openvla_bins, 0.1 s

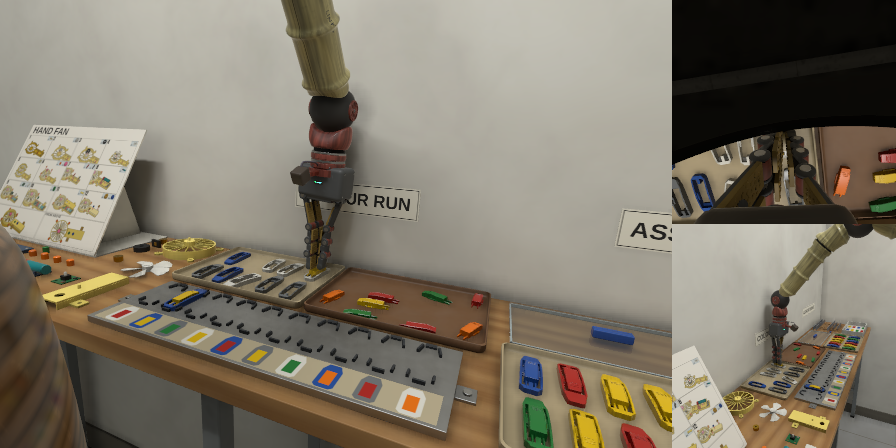R -33 67 731, -10 96 25, 86 21 -46, 3. Base. Camera 267, 4 -97 -22

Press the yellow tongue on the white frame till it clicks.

127 131 128 128 128 128 13 128 128 128
